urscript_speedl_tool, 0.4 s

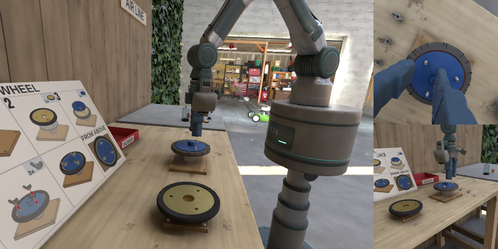R 43 191 664, 0 100 1, 12 1 -99, 32. Base. Camera 1122, 1 24 97, 100 -5 0

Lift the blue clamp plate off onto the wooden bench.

speedl(in_tool([-0.027, 0.038, -0.001, -0.01, -0.01, -0.06]), a=5)
rq_move(164)
set_base([0.000, 0.000, 0.000])
